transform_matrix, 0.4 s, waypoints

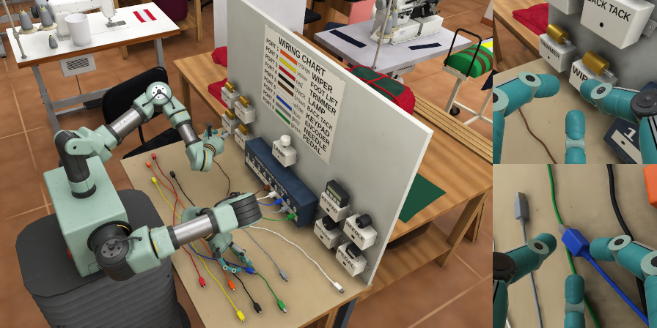R 431 -231 33, 44 -64 -63, -37 51 -77, 33, tips 0 -26 152, 20 11 146, -20 12 146. L 594 234 223, 69 68 -25, 66 -43 62, 24, tips 0 14 146, 20 -12 146, -20 -11 146. Base. Camera -12 -955 1287, 39 63 -68, 86 -51 2
right matrix: -0.818 -0.369 0.441 0.431 -0.575 0.514 -0.637 -0.231 0.008 -0.775 -0.632 0.033; gripper: 0.033; thumb: 0.000 -0.026 0.152; index: 0.020 0.011 0.146; middle: -0.020 0.012 0.146
left matrix: -0.309 0.657 0.688 0.594 0.591 -0.434 0.680 0.234 0.745 0.617 -0.254 0.223; gripper: 0.024; thumb: 0.000 0.014 0.146; index: 0.020 -0.012 0.146; middle: -0.020 -0.011 0.146
base: 0.000 0.000 0.000

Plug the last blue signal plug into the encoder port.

right matrix: -0.817 -0.368 0.444 0.443 -0.576 0.513 -0.636 -0.248 0.006 -0.775 -0.632 0.022; thumb: 0.000 -0.027 0.152
left matrix: -0.309 0.657 0.688 0.594 0.591 -0.434 0.680 0.234 0.745 0.617 -0.254 0.224; index: 0.020 -0.011 0.146; middle: -0.019 -0.011 0.146
